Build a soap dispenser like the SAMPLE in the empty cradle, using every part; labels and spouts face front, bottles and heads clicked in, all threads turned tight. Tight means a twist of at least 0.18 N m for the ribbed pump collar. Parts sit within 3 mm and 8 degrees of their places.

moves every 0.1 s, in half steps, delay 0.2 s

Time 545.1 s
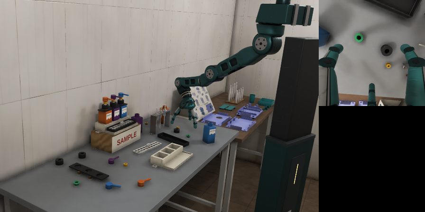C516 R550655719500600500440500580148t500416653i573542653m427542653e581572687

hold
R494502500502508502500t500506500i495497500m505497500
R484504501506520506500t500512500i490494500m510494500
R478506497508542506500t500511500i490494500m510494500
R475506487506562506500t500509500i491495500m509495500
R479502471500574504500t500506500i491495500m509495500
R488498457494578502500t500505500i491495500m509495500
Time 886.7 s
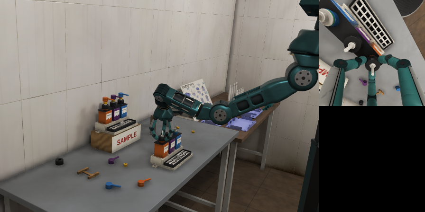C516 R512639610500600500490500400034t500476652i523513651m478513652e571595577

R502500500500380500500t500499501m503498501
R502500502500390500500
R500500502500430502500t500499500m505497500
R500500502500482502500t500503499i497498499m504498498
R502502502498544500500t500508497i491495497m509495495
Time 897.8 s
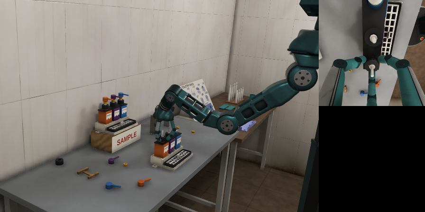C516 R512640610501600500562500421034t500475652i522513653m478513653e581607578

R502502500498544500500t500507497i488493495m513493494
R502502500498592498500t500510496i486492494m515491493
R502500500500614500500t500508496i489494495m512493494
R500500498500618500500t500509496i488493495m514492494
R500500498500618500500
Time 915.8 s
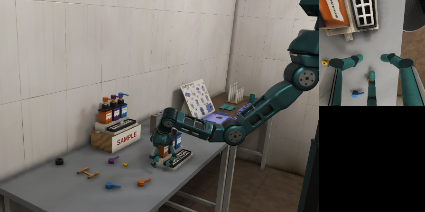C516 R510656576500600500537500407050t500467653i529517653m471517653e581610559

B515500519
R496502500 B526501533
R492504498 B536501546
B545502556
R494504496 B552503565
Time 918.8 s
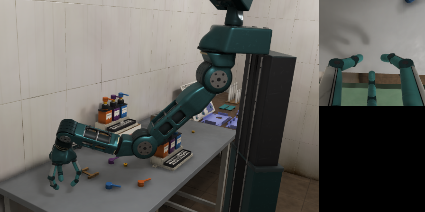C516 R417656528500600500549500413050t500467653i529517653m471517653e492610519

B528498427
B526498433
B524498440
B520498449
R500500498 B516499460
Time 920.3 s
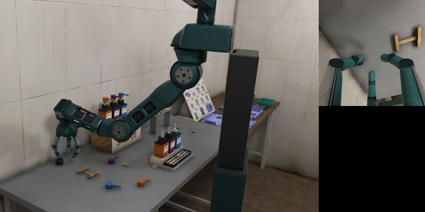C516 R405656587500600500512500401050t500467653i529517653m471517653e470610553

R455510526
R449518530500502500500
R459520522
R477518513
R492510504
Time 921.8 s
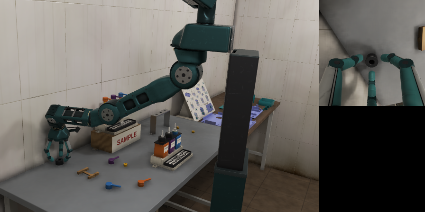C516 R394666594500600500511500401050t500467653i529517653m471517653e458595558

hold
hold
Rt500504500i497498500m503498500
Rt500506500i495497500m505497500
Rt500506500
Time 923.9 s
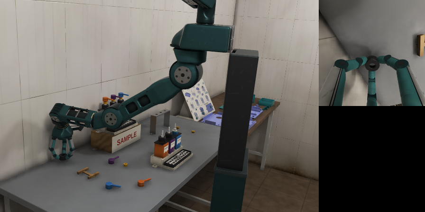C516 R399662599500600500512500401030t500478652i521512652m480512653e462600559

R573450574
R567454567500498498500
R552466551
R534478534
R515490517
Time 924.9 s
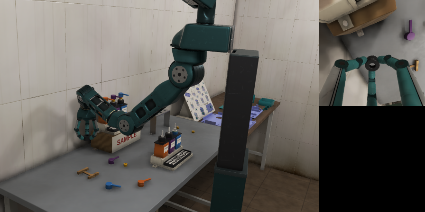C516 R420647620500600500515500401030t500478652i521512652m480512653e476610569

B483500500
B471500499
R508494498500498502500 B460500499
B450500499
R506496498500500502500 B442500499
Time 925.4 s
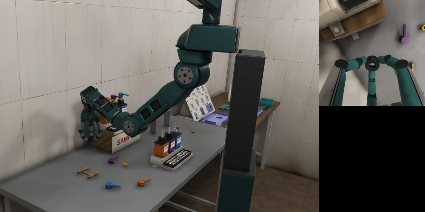C516 R427648617501600500515500401030t500478652i521512652m480512653e482610567

B437500499
B435500499
B435500499
B437500499
B440500499
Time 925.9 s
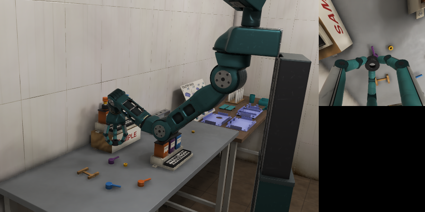C516 R459647608500600500515500401030t500478652i521512652m480512653e512610559

B448500499
Rt500510496m515492492 B456500500
B467500500
B478500500
B490500500
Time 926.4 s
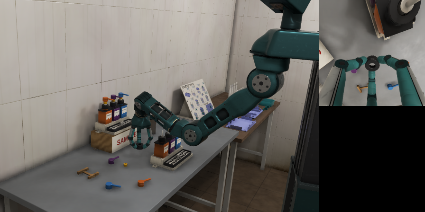C516 R487647601499600500515500401030t500478652i521512652m480512652e541610551

hold
hold
hold
hold
hold
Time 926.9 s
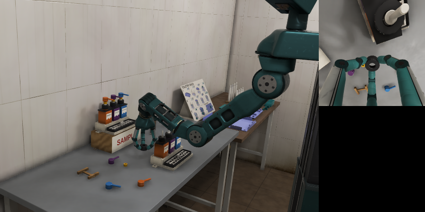C516 R490648600500600500515500401030t500478652i521512652m480512652e547610549

hold
hold
hold
R506482506
R517460515
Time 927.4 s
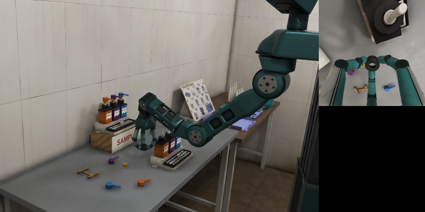C516 R490647600500600500515500401030t500478652i521512652m480512652e547610549

R529428527
R536406538500498500500
R544396546
R550406548
R559430559
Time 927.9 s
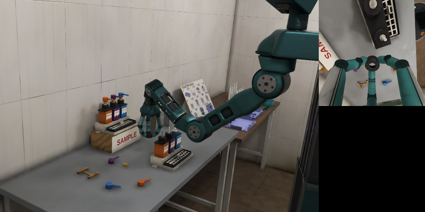C516 R497631606499600500516501401030t500478652i521512652m480512652e546607554

R571458572500498498500
R582484582
R586504588500496500500
R582520584
R571530572500498500500
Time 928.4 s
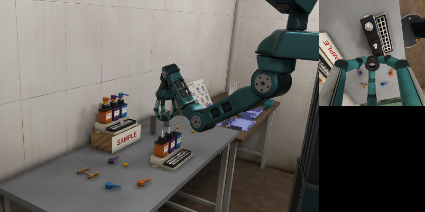C516 R515618625500600500517500401030t500478652i521512652m480512652e551601567

R548532546500498500500
R525526523
R508516508
hold
hold
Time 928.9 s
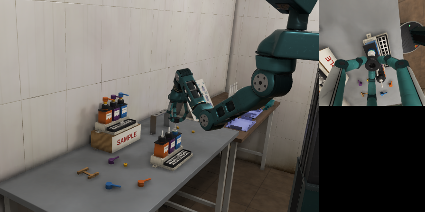C516 R529625638500600499519500402030t500478652i521512652m480512652e562602574

hold
R498506500
R498514500
R498528500
R498538500
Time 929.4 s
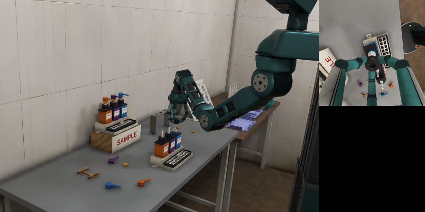C516 R529626638500600500519500402030t500478652i521512652m480512652e562603574

R500540500
R500538500
R500530500
R500524500
R500514500
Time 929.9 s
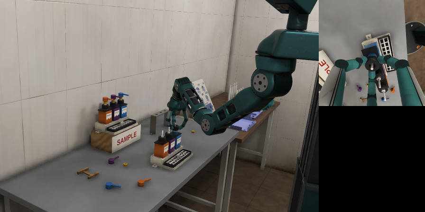C516 R528635639500600500519500402030t500478652i521512652m480512652e563606571

Rm515493493
hold
Ri486492494m515493493
R500502500500506500500m515493493
R500502500500544500500m515493493
R500502500500584500500m515493493
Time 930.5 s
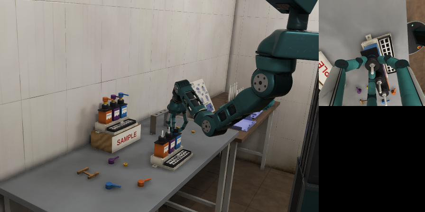C516 R528638639500600500519500402030t500478652i521512652m480512652e564607570

R498502500500602500500m515493493
R498502500500606500500m515493493
R498502500500606500500m515493493
R498502500500604498500m515493493
R498502500498602498500m515493493
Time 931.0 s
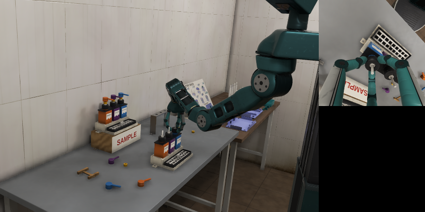C516 R529638639499600500451500413030t500478652i521512652m480512652e557601572

R496502500498594500500t500509497i488493495m514494494
R498500500500566500500t500504499i494497498m506497498
R498500500500530500500t500500499i500500501m499500500
R496500500498482500500t500499500i501500500
R496500500498438500500t500499500i501501500m498501500
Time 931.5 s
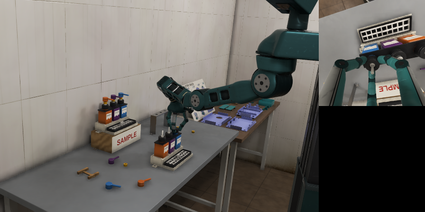C516 R529638638500600501402500478031t500477652i521512652m480512652e550582581

R498500498500410500500t500499500i502501499m498501500
R500500498500394500500t500498500i503502500m497502500
R500502498500388500500t500498499i502501500m498501500
R502502500500386500500i501500500
R502500500500386500500t500505500i497498500m504498500
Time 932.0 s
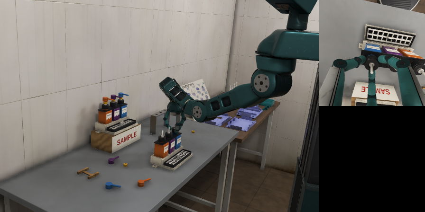C516 R528638638500600500429500430037t500473653i524514652m477513652e554596575

R502500500502386502500t500504500i496498500
R502500500502398502500t500504500i496498500m504498500
R502500500502442500500t500499500i498499500m504498500
R500500500500494500500t500501499i498499499m501499499
R500500500498554500500t500506498i493496497m507496497
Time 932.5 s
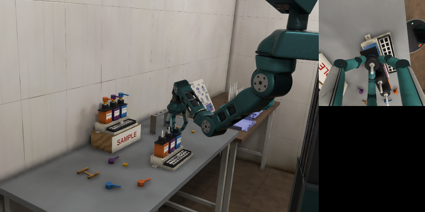C516 R528638638500600500523500403033t500475653i523513653m479512653e564608570

R500500500498596500500t500509497i489494495m510494495
R500500500500612500500m511494495
R500500500500614500500t500509497i489494495m511493495
R500500500500616500500t500510496i488493494m512493494
R498500500500614498500t500511496i487492494m513492494
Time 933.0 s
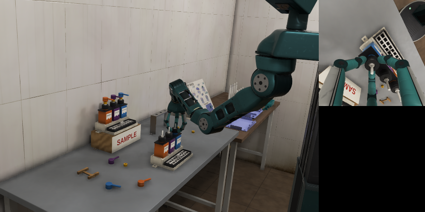C516 R528638638499600499474499404031t500476652i521512652m480511652e560604571

R498500500500608498500
R500498500500598500500t500509497i490494496m510494496
R500498500500564500500t500503499i496498499m504498499
R500498500500522500500t500499500i501500500m499500500
R498500500500470500500m499501500
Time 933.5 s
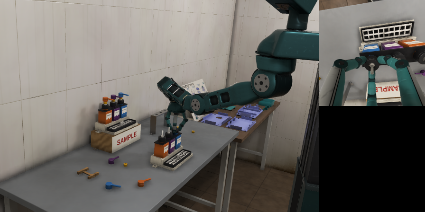C516 R529638638499600500404500471030t500476652i521512652m481511652e551585580

R500500498500430500500t500498500i501501500m498501500
R500500498500408500500t500498500i502501500m498501500
R500500500500396500500
R500502500500388500500t500499499i501500499
R502502500500384500500t500499500m498501500
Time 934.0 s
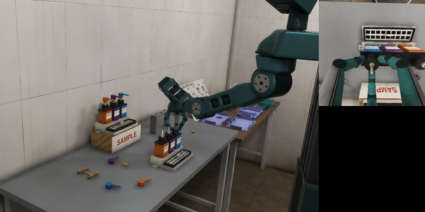C516 R528638638499600500418500442036t500473653i523513652m478513652e553593576

R502500498502384500500t500505500i496498500m504498500
R502498498502386500500t500504500i497498501
R502500500502408500500t500505500
R500500502500452500500t500501500i499500500m501500500
R500500502500506500500t500505498i495497497m506497497
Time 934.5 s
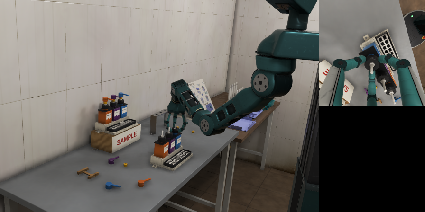C516 R528638638500600500510500401034t500474653i523513652m479512653e563607570

R500502500500564502500t500508496i489494495m511493494
R500502498500600502500t500508497
R500500500500614500500m511494495
R500500500498616498500t500509497i489494496m512493495
R498500500498616498500t500510496i488493495m514492494
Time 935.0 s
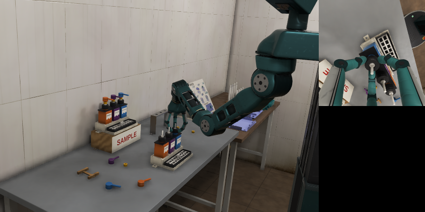C516 R528638638499600500490500400031t500476652i521512652m480512652e562606570

R498500500500612498500i487493494m514492493
R498500500500606498500i487493494
R500500498500594500500
R500498498500556500500i487493494
hold
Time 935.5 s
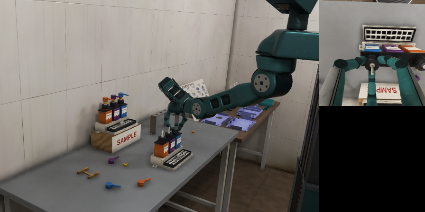C516 R529638639500600500410500457030t500476652i521512652m481511652e552588578

hold
Ri488493494m513493494
R500500498498502500500t500505499i494497498m507496498
R500500498500496500500t500499500i500500501m501500500
R498500500500464500500i501501500m499500500
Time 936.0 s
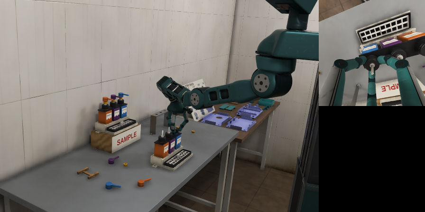C516 R529638638500600501402500481030t500476652i521512652m480511652e550582581

R498500498500428500500t500498500i501501500m499501500
R500500498500406500500t500498499i502501499m498501499
R500502498500394500500i502501500
R500502500500388500500
R502500500502386500500t500499500m499501500
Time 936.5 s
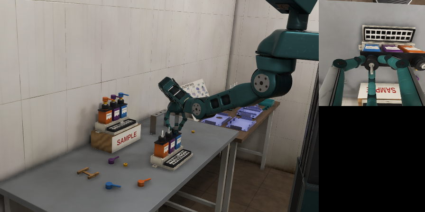C516 R528638638499600500420499440035t500473652i523513652m478512653e553593576

R504500500502386500500t500503501i496498501m503498501
R502500500500384500500i496498500
R502500500502410500500t500504500i496497500
R500500502502456502500t500505500i499499500m505497500
R500500500500514500500t500502500i497498499m503498499
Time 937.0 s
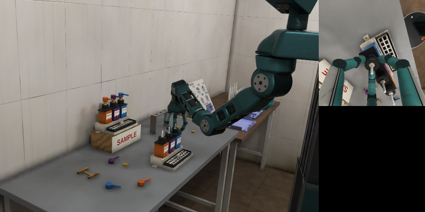C516 R528638638500600499512499401034t500474653i522513653m479512653e563607570

R500502500498570500500t500505498i492495496m508495496
R500502500498604500500t500508496i486492494m513493493
R500500500500614500500i488493494m512493494
R500500500500614500500t500509496i487493494m513493494
R500500500500614500500t500510496i486492494m514492494
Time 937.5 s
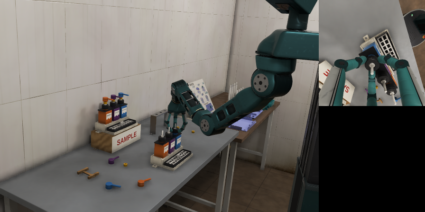C516 R528638638499600500488499401031t500476652i522512653m480511653e561605570

R500500500500612498500t500511496i485492493m514492493
R498500500500606498500
R500498498500588500500t500507498i490494496m510495496
R500498498500552500500t500502499i498499499m502499499
R500498500498508500500t500499500i501500500m499500500
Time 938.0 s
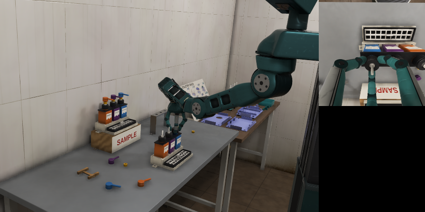C516 R529639638500600500409500459030t500476652i521512652m481511652e552588578

R498500500500458500500t500498500i501501500m499501500
R500500498500422500500t500498500i501501500m498501500
R500500498500402500500t500498500i502501500m498501500
R500500500500392500500t500498500m498501500
R500502500502386500500
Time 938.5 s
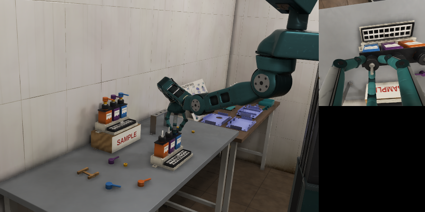C516 R528638638500600500411500453035t500474653i523513653m479512653e552590578

R502500500502386500500t500502500i498499500m502499500
R504500500500386500500t500506500i495497500m505497500
R502500500500386500500
R502500500502420500500t500503500i495497500m505497500
R500500500502466502500t500503498i495497497m505497497
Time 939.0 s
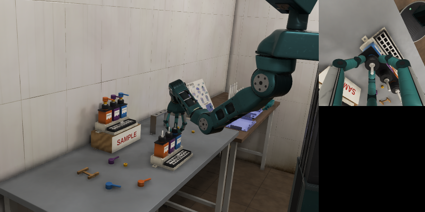C516 R528638638500600500495500400035t500474653i523513653m479512653e562606570

R500502500500526502500t500508496i490494495m511494494
R500502500498578500500t500512495i485491492m515491492
R500500500498608500500i486492493
R500500500500614500500
R500500500500614500500
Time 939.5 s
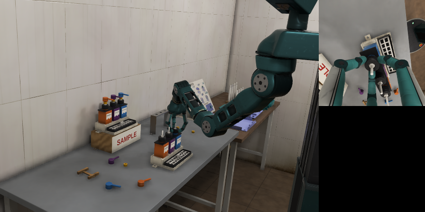C516 R528639638500600500505500400031t500476652i521512652m480511653e563607570

R500500500500614500500
R498500500500610498500
R498500500498604498500
R500498500500582500500t500506498i492496497m508495497
R500498498500544500500t500501500i499500500m501500500
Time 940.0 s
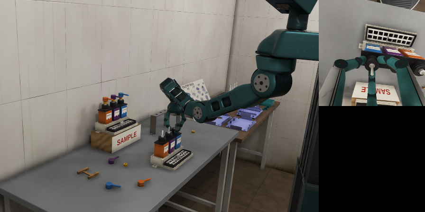C516 R529639638500600500416500446030t500476652i521512652m480511652e553592577

R500498498500498500500t500499500i501500500m499501500
R500500500500452500500t500499500i501501500m499501500
R498500500500422500500t500498499i501501499m498501499
R500500498500402500500t500498500i502501500m498501500
R500502498500392500500t500497500i502501500m497501500
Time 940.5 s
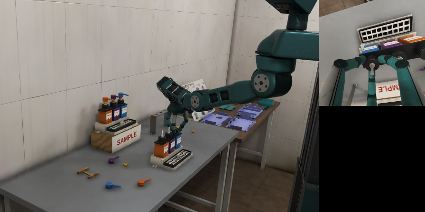C516 R528639639500600500406500466034t500474653i523513653m479512653e551586579

R502502500500386500500t500498500m498501500
R502500500500386500500t500502500i499499500m502499500
R502500500500386500500t500506500i496497500m505497500
R502500500502388500500
R502500500502424502500t500505500i498499500m505497500
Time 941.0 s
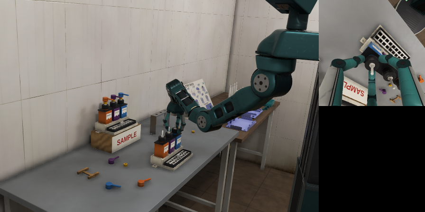C516 R528639638500600499476499403039t500472653i524514652m477513653e560604571

R502500500t500503498i497498498m504498498
R500502500498532500500t500507497i491495496m509495495
R500502500498582500500t500508496i489494495m512493494
R500500500500608500500
R500500500500614500500t500509496i488493495m512493494
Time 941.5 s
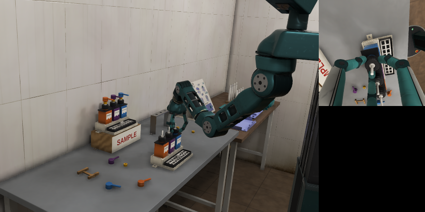C516 R528639638500600500521500402032t500476652i522513652m480512653e564608570

R500500498500616498500t500510496i487493494m514492493
R500500498500614498500i486492494
R500500500500608498500
R498498500500600500500
R500498498500578500500m514492493
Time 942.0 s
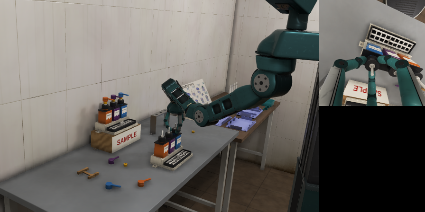C516 R529639638499600500427500432030t500477652i521512652m480511652e555596575

R500498498500542500500
hold
hold
Rt500509497i489494496m512493495
R500498498500494500500t500503499i496498499m505497499
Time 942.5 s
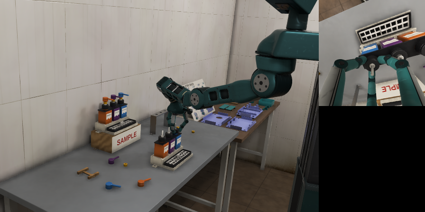C516 R529639639500600501402500481030t500477652i521512652m480511652e550582581

R498498498500464500500t500499500i501500500m499500500
R498500498500430500500t500499500
R500500498500406500500t500498499i501501499m499501499
R500500498500394500500t500498500i502501500m498501500
R500500500500388500500t500498500i503502500m498501500
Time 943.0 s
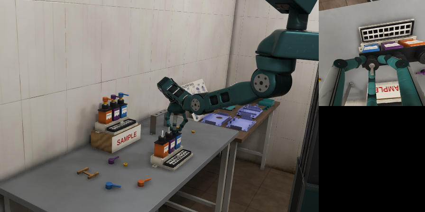C516 R528639638499600500410500457034t500475653i522513652m479512653e552589578

R502500500500384500500i501501500m498501500
R502500500502386500500i496498500m504497500
R502502500502386500500i496498500
R502500500502410500500
R502500502502456500500t500501500i499499500m501499500
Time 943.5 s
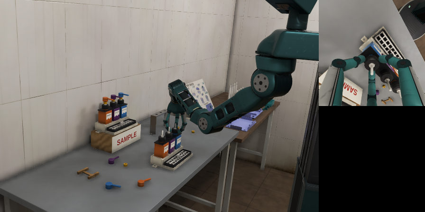C516 R528639638500600500491500400038t500472652i524514652m477513653e561606570

R502500502500514500500t500505499i495497498m506497497
R500502500498570502500t500509497i490494495m511494494
R500502500498602502500t500511496i487492494m515491493
R500500500500614500500t500508497i489494495m513493494
R500500500500616498500t500509496i488493494m514492493
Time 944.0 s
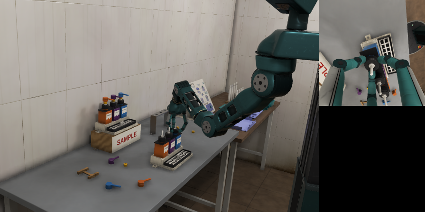C516 R529639638500600500508500400032t500475652i521512652m480512653e563607570

R498500500500616498500
R500500500500610500500i488493495
R500500500500604500500
R500498500498588500500t500506498i493496497m509495496
R500498500498552500500t500501499i498499499m502499499
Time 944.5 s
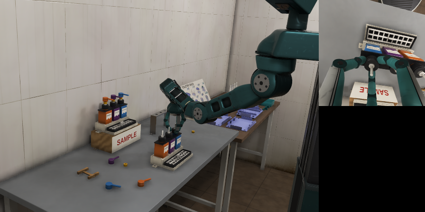C516 R528639638499600500418500443030t500475651i520512651m480511652e553593576

R502498500500508500500t500499500i501500500m499500500
R500498500500460500500t500498500i501501500m499501500
R500500498500426500500t500498500i501501500m499501500
R500500498500406500500
R500502500502394500500
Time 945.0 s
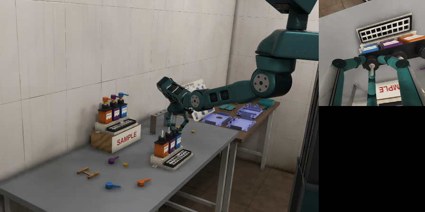C516 R528639638499600500405499469034t500474652i522513652m479512652e551585580

R502502500502386500500t500501500m498501500
R502500498500384500500t500498501i501501501m499500500
R502500500500386500500t500503501m504497500
R502500500502386500500
R502500500502414500500t500504500
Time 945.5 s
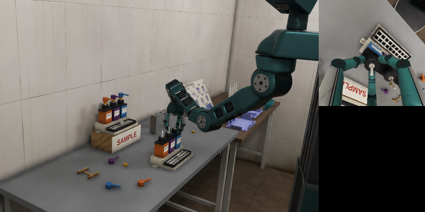C516 R528639638500600499472499404037t500473652i523513652m477513653e560604571

R502500500502462500500t500505500m500500499
R502502500498520500500t500502499i496498499m505497498
R502502498498574500500t500505497i491495496m510494495
R502502498498606500500t500506497i489494496m513493495
R502500500500614500500t500508497
